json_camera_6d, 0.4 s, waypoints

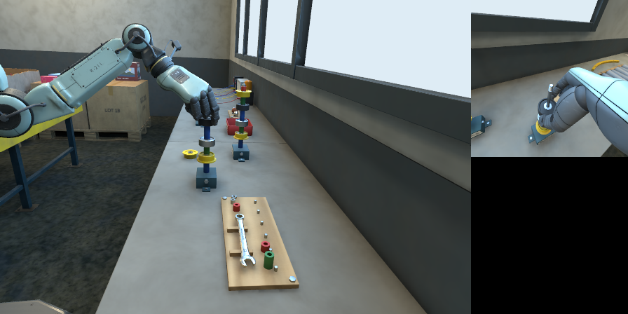R -83 -111 825, 26 71 65, 75 27 -60, 25, tips 19 25 149, 20 85 150, 8 54 76, -13 51 67. Camera 394, 5 -94 -35
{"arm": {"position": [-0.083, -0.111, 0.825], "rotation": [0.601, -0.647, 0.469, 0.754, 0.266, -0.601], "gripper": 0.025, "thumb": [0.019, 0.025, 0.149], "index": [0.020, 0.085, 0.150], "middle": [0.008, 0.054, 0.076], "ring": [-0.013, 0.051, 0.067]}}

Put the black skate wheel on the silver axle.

{"arm": {"position": [-0.083, -0.109, 0.825], "rotation": [0.600, -0.645, 0.473, 0.757, 0.267, -0.596], "gripper": 0.024, "thumb": [0.019, 0.024, 0.149], "index": [0.020, 0.085, 0.149], "middle": [0.008, 0.054, 0.076], "ring": [-0.013, 0.051, 0.068]}}
